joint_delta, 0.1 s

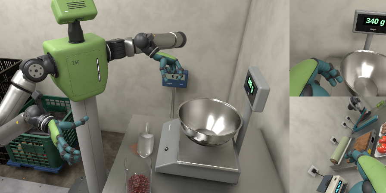R joints 16 48 -6 131 31 -47 114, 550 -215 289, 57 81 -11, 82 -58 -3, 96, tips 15 -37 106, 21 130 107, 4 130 108, -13 131 105, -31 125 84. L joints 100 60 -75 138 56 -110 141, 477 245 318, 59 -25 -77, -43 -90 -4, 44, tips 15 -16 124, 24 -75 126, 6 -76 125, -10 -40 66, -21 -39 60. Camera 1098 -410 775, -67 53 -53, 62 78 0

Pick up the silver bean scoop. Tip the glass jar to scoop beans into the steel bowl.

R465411463503350474510500t500500501i500500500m500500500r500500500l500500500 L488452437469543513500497t499500500i500500499m501500500r500500499l500500499
